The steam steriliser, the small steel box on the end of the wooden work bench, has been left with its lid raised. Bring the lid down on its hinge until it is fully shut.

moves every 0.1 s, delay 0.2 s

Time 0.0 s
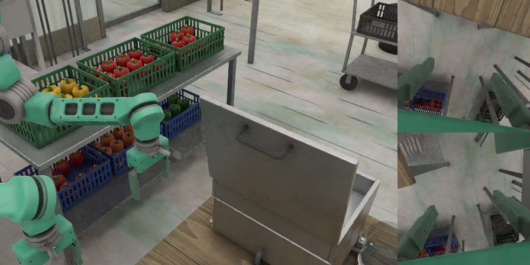C536 R422701384500600500436500423104e328643391 L468701458500600500437500423104e377645484

hold
B502504500
B507516500
B513531500
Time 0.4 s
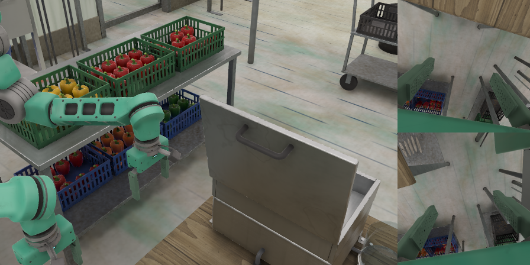C536 R423701385500600500436500423104e329643391 L468701459500600500437500423104e377645484

B519543500
B521550501
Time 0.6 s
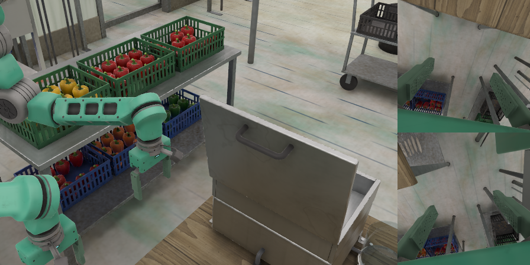C536 R430701389500600500436500423104e334643394 L475701463500600500437500423104e383645487

B521549501
B518542500
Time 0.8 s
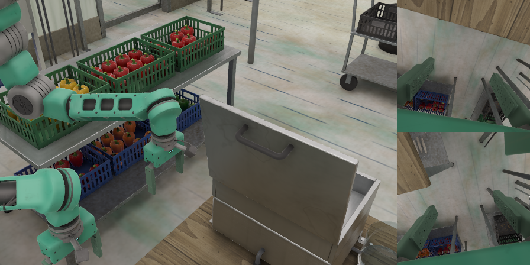C536 R441700394500600500437500423104e344643399 L486701468500600500437500423104e393645492

B513530500
B506515500
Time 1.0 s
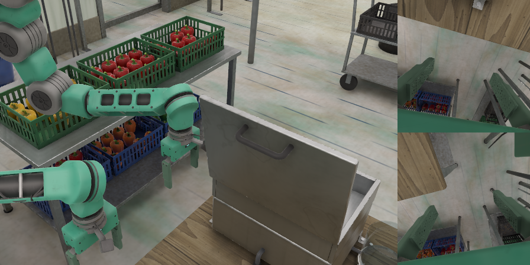C536 R448700398500600500437500423104e353643404 L493700472500600500437500423104e402645497

hold
hold
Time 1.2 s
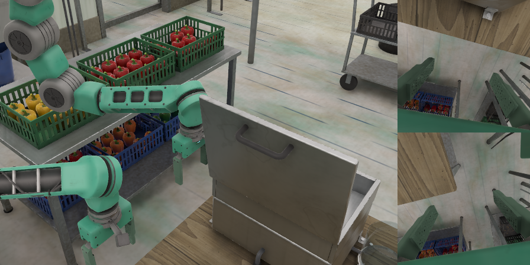C536 R452700400500600500437500423104e357643406 L497700474500600500437500423104e406645499

hold
hold
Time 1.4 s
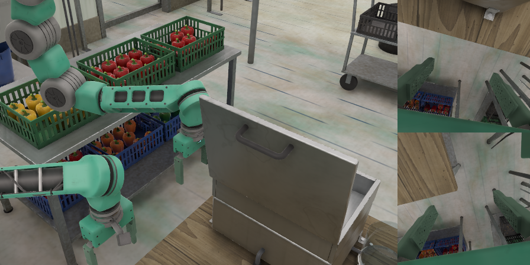C536 R451701399500600500437500423104e357643406 L496701473500600500437500423104e406645499

hold
hold
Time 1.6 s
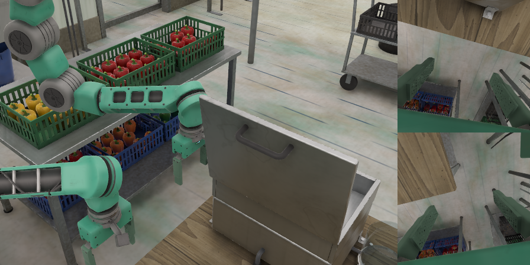C536 R451701399500600500437500423104e357643406 L496701474500600500437500423104e405645499

L499494497501500498470
L497486493501501496500
